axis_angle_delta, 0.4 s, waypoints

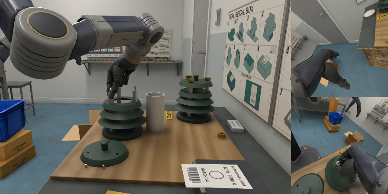R 403 -209 158, -27 4 -96, 16 99 0, 3, tips 19 34 124, 17 58 125, 6 45 63, -10 43 56, -22 42 51. L 436 273 218, 0 0 -100, -100 0 0, 96, tips 15 12 123, 21 -106 124, 4 -106 125, -13 -107 122, -28 -104 102. Base. Camera 67 -813 321, 60 76 -25, 79 -62 0

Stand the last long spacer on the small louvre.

right position: -0.1 0.0 0.0; rotation: -0.61 0.63 0.49 0.1; gripper: 0.7; thumb: -0.3 -0.4 0.0; index: -0.2 0.3 0.0; middle: 0.0 0.0 0.0; ring: 0.0 -0.1 0.0; little: 0.0 0.0 0.0
left position: -0.1 0.0 0.0; rotation: -0.11 -0.99 0.01 0.1
base: 0.0 0.0 0.0
